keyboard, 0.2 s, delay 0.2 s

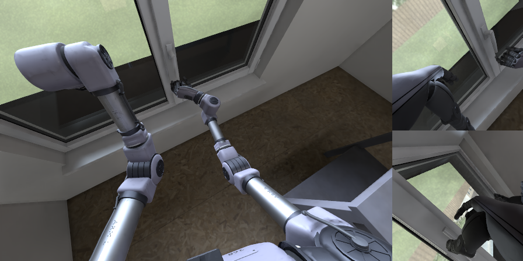R -92 502 522, -35 -17 92, -94 0 -35, 31, tips 16 15 124, 23 78 125, 5 44 70, -11 40 64, -27 38 57. L -282 370 316, 0 100 0, 27 0 -96, 96, tips 15 12 123, 26 -105 124, 5 -106 125, -16 -106 122, -40 -102 103. Base. Camera 1412, 0 91 42, 100 0 0

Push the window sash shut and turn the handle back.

R> d7 f4 s19 z10 index 1 1 0 ring 0 0 1
